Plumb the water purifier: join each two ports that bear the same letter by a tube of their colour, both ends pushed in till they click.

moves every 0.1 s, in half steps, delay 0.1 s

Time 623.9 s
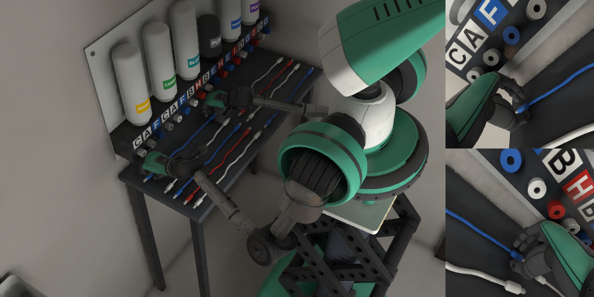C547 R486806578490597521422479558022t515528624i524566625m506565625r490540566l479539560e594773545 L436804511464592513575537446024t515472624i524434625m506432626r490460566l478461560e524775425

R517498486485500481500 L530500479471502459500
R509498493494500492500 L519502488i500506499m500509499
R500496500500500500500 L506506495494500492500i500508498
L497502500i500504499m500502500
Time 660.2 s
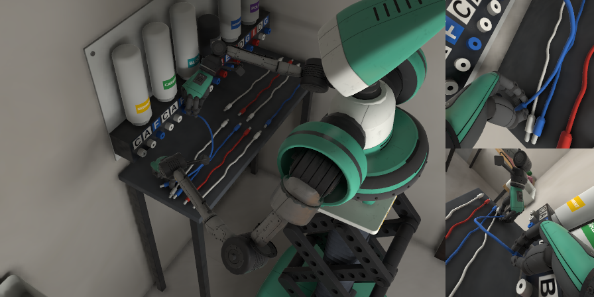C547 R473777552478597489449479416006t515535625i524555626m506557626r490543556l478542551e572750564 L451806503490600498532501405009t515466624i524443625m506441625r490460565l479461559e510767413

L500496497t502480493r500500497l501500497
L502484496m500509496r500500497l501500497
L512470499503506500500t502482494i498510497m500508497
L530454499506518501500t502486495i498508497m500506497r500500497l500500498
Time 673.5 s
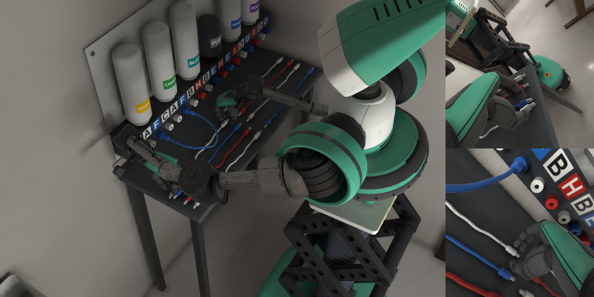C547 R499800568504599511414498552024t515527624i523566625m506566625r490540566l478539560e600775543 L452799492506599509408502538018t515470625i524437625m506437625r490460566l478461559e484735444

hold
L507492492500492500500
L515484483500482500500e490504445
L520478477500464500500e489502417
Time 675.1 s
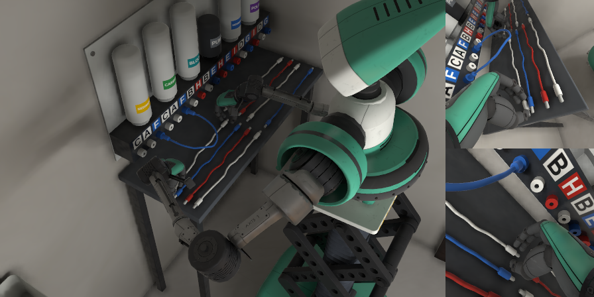C547 R499800568504599511414498552024t515527624i523566625m506566625r490540566l478539560e600775543 L458793488491600504471501404018t515470625i524437625m506437625r490460566l478461559e493737393

L501508514500410500500
L500508516500412500500
L501510517501414502500
L499512518501416502500
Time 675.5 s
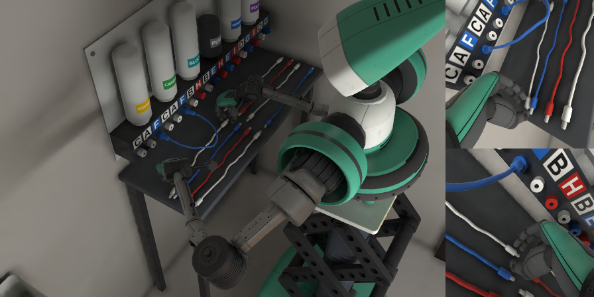C547 R499800568504599511414498552024t515527624i523566625m506566625r490540566l478539560e600775543 L458795491490600498531501405018t515470625i524437625m506437625r490460566l478461559e495737389

L498514517498418501500
L495514517498418501500
L497516515498422501500
L497514512498436501500
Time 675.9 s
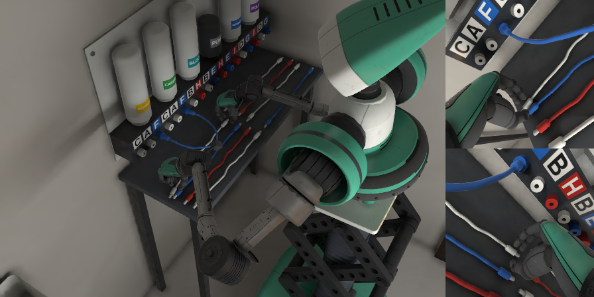C547 R499800568504599511414498552024t515527624i523566625m506566625r490540566l478539560e600775543 L458798494493600494577502437018t515470625i524437625m506437625r490460566l478461559e497747396

L499510508498452501500
L499506506498474501500
hold
hold
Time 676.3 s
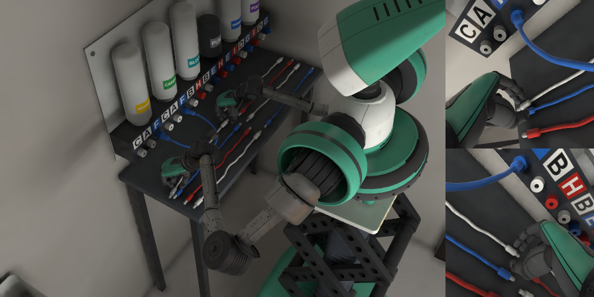C547 R499800568504599511414498552024t515527624i523566625m506566625r490540566l478539560e600775543 L458800496494600492592502461018t515470625i524437625m506437625r490460566l478461559e499755405

hold
L505508549e494512548
L510518591e495524591
L515522590
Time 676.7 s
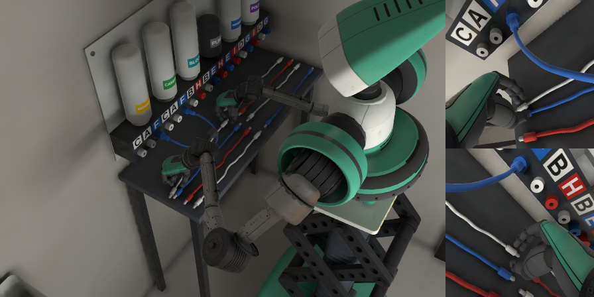C547 R499800568504599511414498552024t515527624i523566625m506566625r490540566l478539560e600775543 L459801501495600492592502460018t515470625i524437625m506437625r490460566l478461559e499756408

L513524553
L508520519
L501518504
L484510505
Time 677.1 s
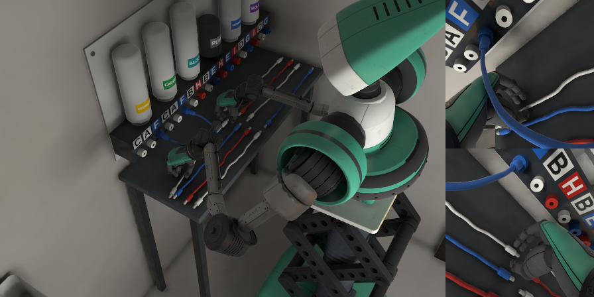C547 R499800568504599511414498552024t515527624i523566625m506566625r490540566l478539560e600775543 L460805511494599491592502460018t515470625i524437625m506437625r490460566l478461559e499760420

L470504513
L465502514
L476500511
R500500500 L490492503t500498499
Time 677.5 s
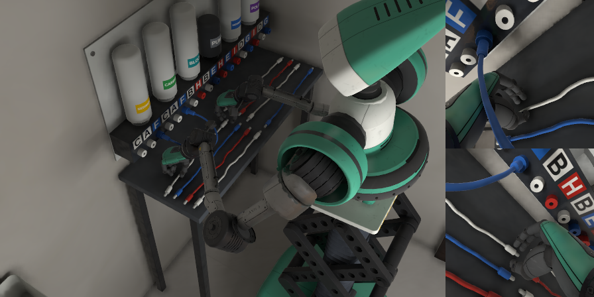C547 R499800568504599511414498552024t515527624i523566625m506566625r490540566l478539560e600775543 L455806513495599491592501460019t515471625i524437625m506437625r490460566l478461559e499759423

L501482492
L498476456
L492478422500496500500
L495486415500476500500e500488439
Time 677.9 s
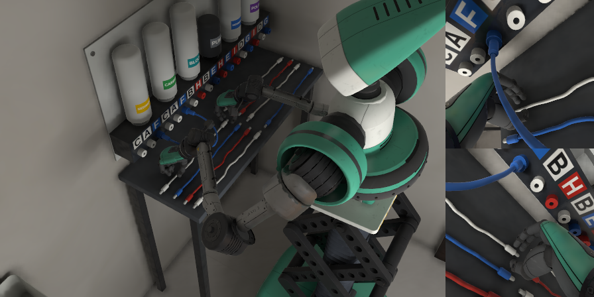C547 R499800568504599511414498552024t515527624i523566625m506566625r490540566l478539560e600775543 L454802508494599491592502461017t515469624i524437625m506437625r490460566l478461559e498758421

L505492438499460498500
L507496469499466498500
L504498492
hold
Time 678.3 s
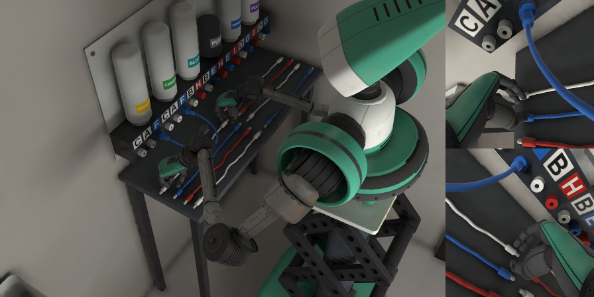C547 R499800568504599511414498552024t515527624i523566625m506566625r490540566l478539560e600775543 L455801497497600491598501480017t515469624i524437625m506437625r490460566l478461559e499757413

hold
hold
L496500501500510500500
L492500503500522500500
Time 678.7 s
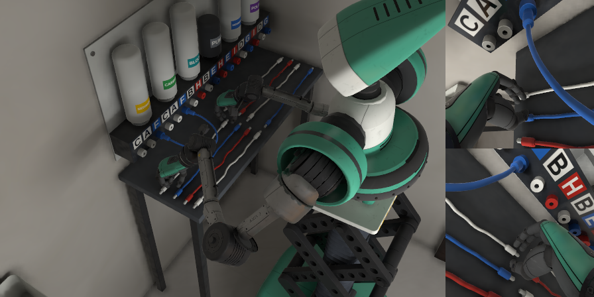C547 R499800568504599511414498552024t515527624i523566625m506566625r490540566l478539560e600775543 L455801498497599490598501480017t515469624i524437625m506437625r490460566l478461559e499758413

L487498505500536500500
L483498508501544502500
L482498506501542502500
L488500504500530500500
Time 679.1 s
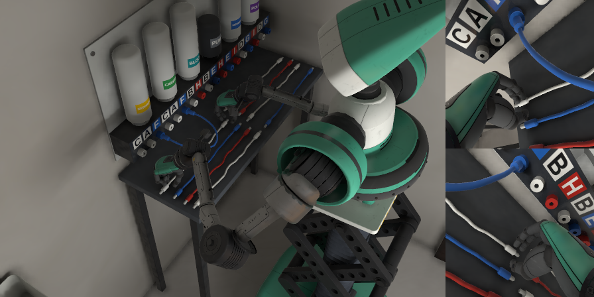C547 R499800568504599511414498552024t515527624i523566625m506566625r490540566l478539560e600775543 L452801499494599491590502456017t515469624i524437625m506437625r490460566l478461559e498755409

L494498502500516500500
hold
hold
hold
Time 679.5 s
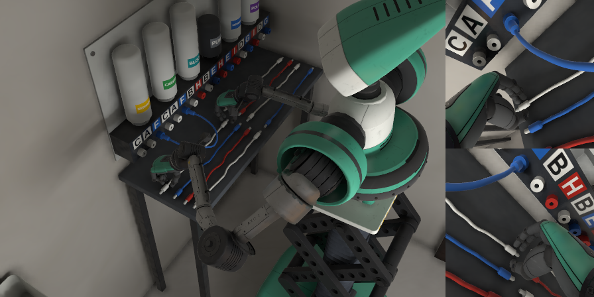C547 R499800568504599511414498552024t515527624i523566625m506566625r490540566l478539560e600775543 L451801499493599492585502447017t515469624i524437625m506437625r490460566l478461559e497753407

hold
R483506498498502501500 L492502503
R470514498e478494504 L487504505500502500500
R473520498498502501500e483492514 L488510507
R488520501e498492517 L494518502
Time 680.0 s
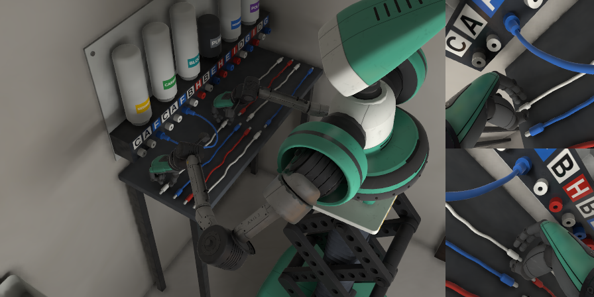C547 R496802568504599510415498553024t515527624i523566625m506566625r490540566l478539560e597774543 L449801500493599492584502446017t515469624i524437625m506437625r490460566l478461559e496753408

R498520501e505498509 L500520503
R500518500e504500502 L502518499
R502516499 L502516499
R500510500 L500510500
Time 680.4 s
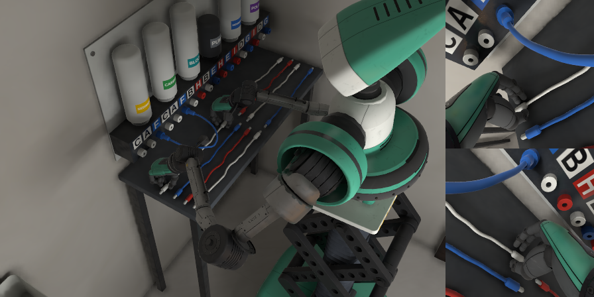C547 R495806568504599510415498553024t515527624i523566625m506566625r490540566l478539560e597774546 L449805500493599492584502446017t515469624i524437625m506437625r490460566l478461559e497754409

hold
Rt500501500
hold
R500502500
hold
Rt500505500i500496500m500495500 Lt500497501i500504501m500505500
hold
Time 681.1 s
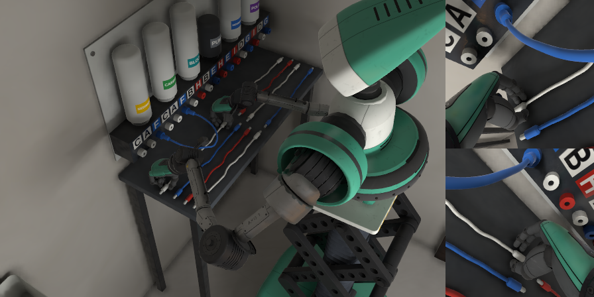C547 R495807568504599510415498553024t515527624i523566625m506566625r490540566l478539560e597774545 L448806500493599492584502446017t515469624i523438625m506437625r490460566l478461559e497754409

Rt500505500i500496500m500495500 Lt500496500i500505500m500505500
Rt500505500i500496500m500495500 L502506499t500494500i500508499m500506500
Rt500505500i500496500m500495500 Lt500499499i500508499m500501499
Rt500506500i500496500m500495500 Li500507499m500500499
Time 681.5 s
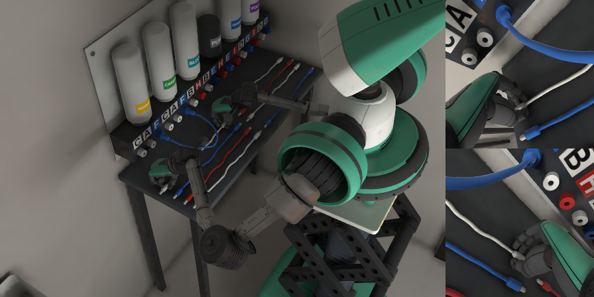C547 R495807568504599510415498553013t514532625i523561625m506559626r490540566l478539560e597774545 L448806501492599492584502446009t515466625i524443626m507442626r490460566l478461559e497754409

Rt501502499i500496500m500500499 Lt500492498i499504499m500505498
Ri500496500 Lt501483495i498507497m499509497r500500498l501500498
Ri500495500 Lt502475492i497510495m499512495r500500497
Rt501505499i500499500m500498500 Lt503475491m499512495r500500497l501499497
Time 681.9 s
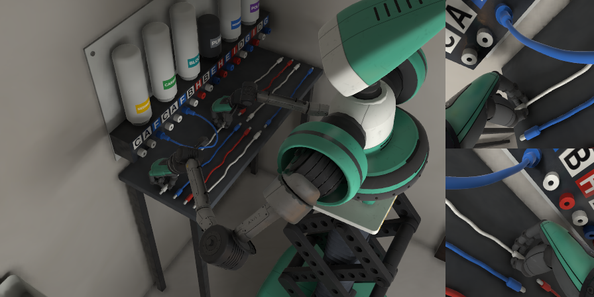C547 R495807568504599510415498553010t515532624i524556626m506559625r490540566l478539560e597774545 L448806501492599492584502446007t514466625i524445626m506443626r490460565l479461558e497754409

Rt501513496i499496498m500494498r500500498l501500498 Lr500500497
Rt502521493i498492496m499491496r500500497 Lr500500497l501500498
R502496499t502523492i498490496m499490495l501500497 L502498499r500500497l500500498
R503484498r500500497 L505488496
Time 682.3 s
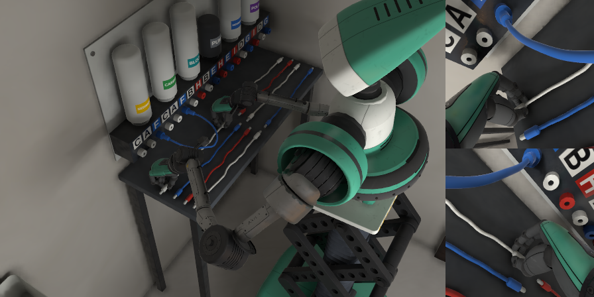C547 R495807568503599510415498553007t515535624i524556625m506558625r490540564l479539558e598774545 L449806501493599492584502446006t514465625i523445626m507442626r490460562l479460555e497754409

R519470488r500500497l500500498 L517472486r500500497l500500498
R540460474r500500497l500500498 L539460472
R564456458r500500497l500500498 L564452458m499512494r500499497l500499498e504476444
R577452450 L576452448
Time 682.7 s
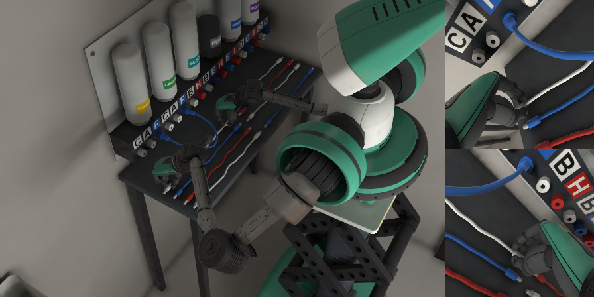C547 R500801565503599510415498553006t515536624i524557626m506558625r490540561l479539555e600774545 L454800497493599492584502446006t515465625i523445626m507443626r490460559l479460553e497753405

R573456450r500501497l500501498 L571456452
R556466461 L554464462r500499499l500499499
R534478478 L533476477
R514490492r499501498l500501498 L514488492
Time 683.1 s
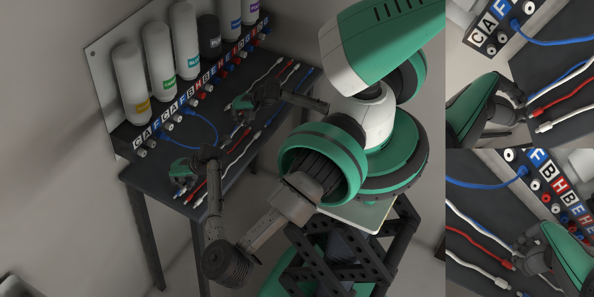C547 R513793556503599510415497553006t515536624i524557626m506558625r491541558l479540553e611776543 L467792488492599492584502446006t515465625i523445626m506443626r490459557l478459552e499748394

Lr499498499
hold
Rr500502499
R500498497500498500500 L502498496502502499500
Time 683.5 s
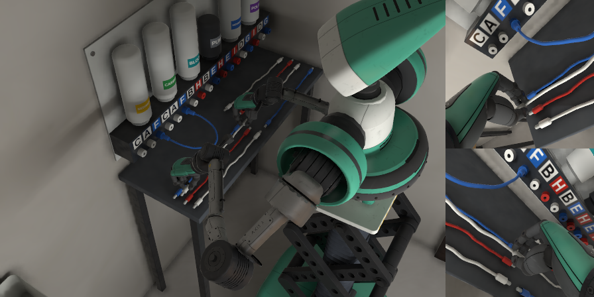C547 R514792555503599510415498553006t515536624i524557626m506558625r490542556l478541551e612776543 L468791488493599492584502446006t515465625i523445626m506443626r490457556l478458551e499747393

R506492485501488502500 L506492485502512499500
R512482470500476503500 L512484470503524500500
R508466448499460506500 L511466456507540502500
R495450435499448508500 L508452445507554502500
